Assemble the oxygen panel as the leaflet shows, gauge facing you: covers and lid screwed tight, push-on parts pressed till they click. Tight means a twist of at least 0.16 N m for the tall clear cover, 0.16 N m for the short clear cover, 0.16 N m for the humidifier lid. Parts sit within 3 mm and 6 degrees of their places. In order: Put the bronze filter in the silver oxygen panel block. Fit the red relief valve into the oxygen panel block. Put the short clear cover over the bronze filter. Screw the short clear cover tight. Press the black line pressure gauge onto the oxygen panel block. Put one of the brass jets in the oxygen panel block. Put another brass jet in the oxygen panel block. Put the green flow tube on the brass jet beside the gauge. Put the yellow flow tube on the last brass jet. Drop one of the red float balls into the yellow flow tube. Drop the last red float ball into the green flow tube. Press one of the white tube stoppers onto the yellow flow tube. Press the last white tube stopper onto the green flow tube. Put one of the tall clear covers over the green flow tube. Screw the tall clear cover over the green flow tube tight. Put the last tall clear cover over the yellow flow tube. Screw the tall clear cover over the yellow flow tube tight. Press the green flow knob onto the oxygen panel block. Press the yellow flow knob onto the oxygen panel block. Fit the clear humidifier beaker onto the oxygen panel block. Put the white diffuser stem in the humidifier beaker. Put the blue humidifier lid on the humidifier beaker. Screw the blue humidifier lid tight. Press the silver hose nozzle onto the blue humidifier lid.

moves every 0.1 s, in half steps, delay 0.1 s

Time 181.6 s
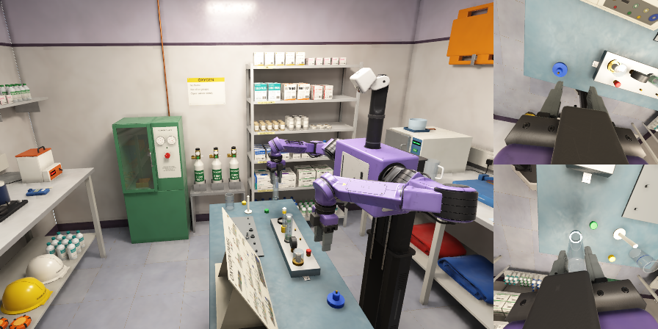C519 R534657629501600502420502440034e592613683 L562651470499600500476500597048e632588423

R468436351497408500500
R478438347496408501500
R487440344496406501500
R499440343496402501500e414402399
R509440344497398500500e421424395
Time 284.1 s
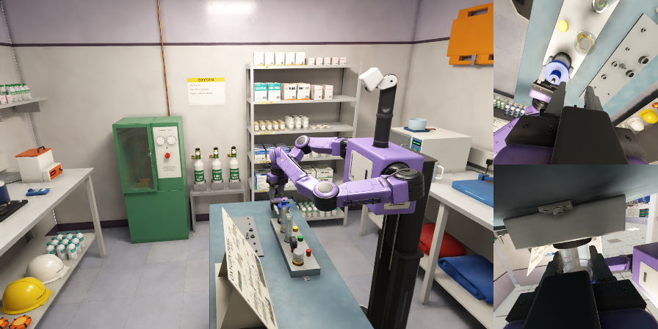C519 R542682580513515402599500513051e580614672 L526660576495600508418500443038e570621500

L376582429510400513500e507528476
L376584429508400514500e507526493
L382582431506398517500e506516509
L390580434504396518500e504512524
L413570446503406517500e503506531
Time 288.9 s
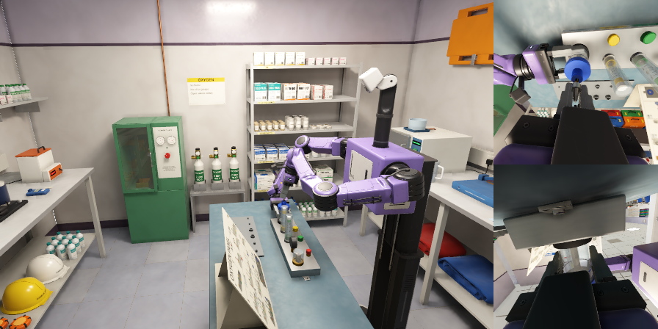C519 R542682580513515402599500513051e580614672 L540658584473596503488500401016e570619501

hold
L500502500
L500506500
L501510499
L500512497
L499514499
L499514499
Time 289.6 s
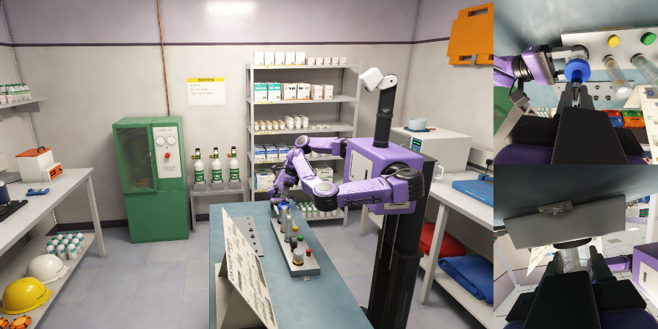C519 R542682580513515402599500513051e580614672 L540659584473596503488500401016e570620501

L500516500
L500518500
L500520500
L500524500
L500526500
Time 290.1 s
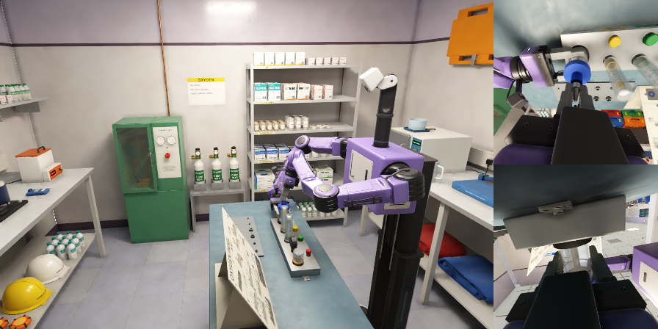C519 R542682580513515402599500513051e580614671 L540661584472596504488500401016e570620501

L499526499
hold
hold
L499510499
L500502497499502496516
R500504500
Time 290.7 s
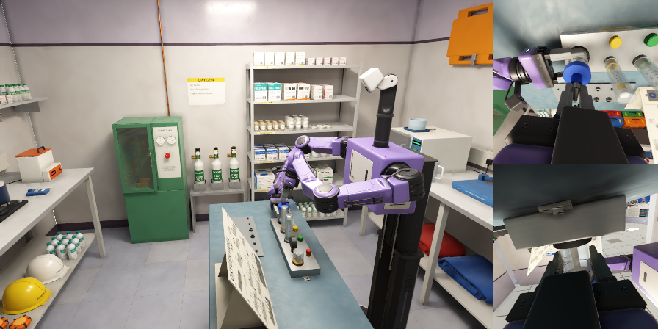C519 R542682580513515402599500513051e580614671 L540662584473596504488500401016e570621500

R500502500501500501527 L499496499
L499470499500500500500e497486503
R499502504 L500438497e494468503
R497496528 L507404487e492446491
R494492554 L517384472500500500528e492432474
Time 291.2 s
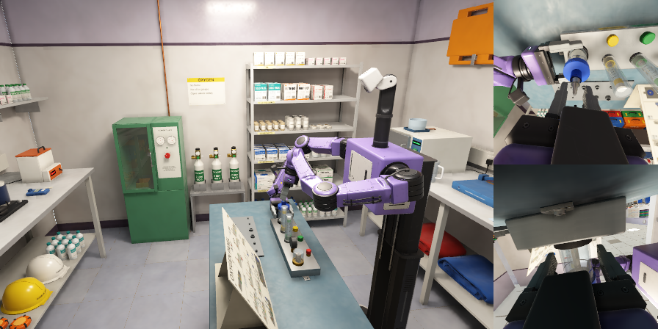C519 R542683581513515402599501513078e581614672 L540654583474596504487500401032e570616500

R491488573 L534394435e495434438
R491486573 L549418407e499442408
R491474562 L550456403e505466402
R494458548 L541486420
R494434548 L526500452
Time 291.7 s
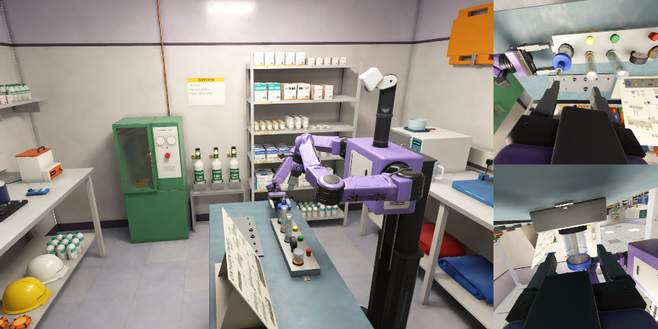C519 R540678595513516402599501513078e587611677 L548639568473596504487501401060e570606485

R493420555 L513504479
R494430554
R496452544499500499500
R498476524
R499490510
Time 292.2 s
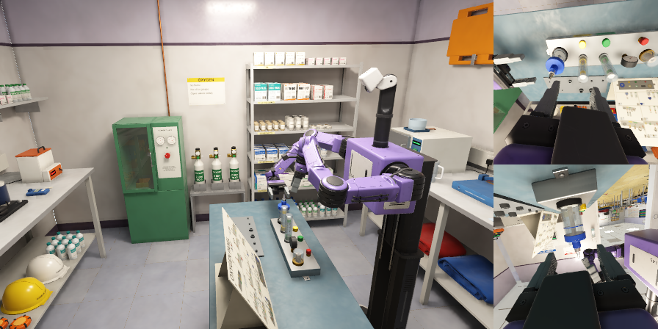C519 R539666605512515402599500513078e595607683 L550639566474596503487500401060e570606482

hold
hold
hold
R500500500
hold
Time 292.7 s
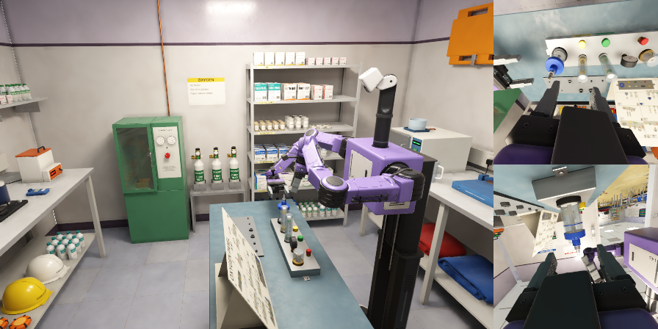C519 R539665605513515402599500513078e595607683 L550639565474596503487500401060e570606482

L501500499
hold
hold
hold
hold
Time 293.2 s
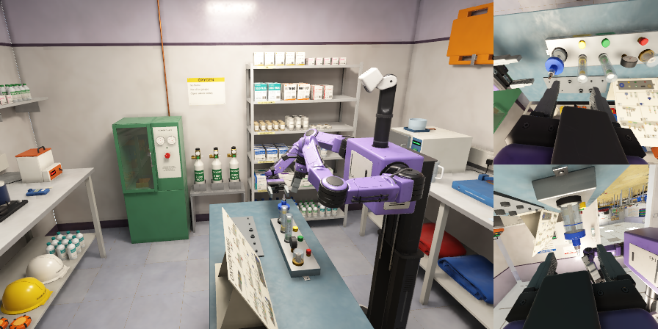C519 R539666605513515402599500513078e595607683 L550639565474596503487500401060e570606482

hold
hold
hold
hold
hold
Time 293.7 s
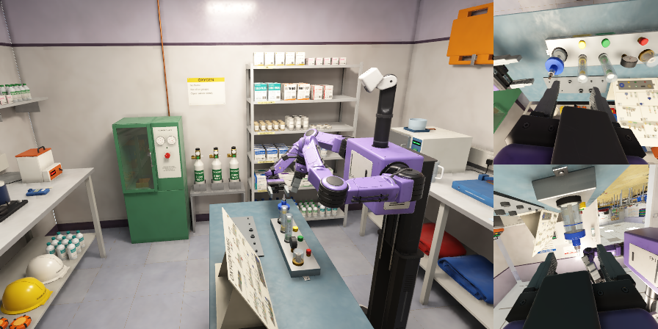C519 R539666605513515402599500513078e595607683 L550639565474596503487500401060e570606482

done
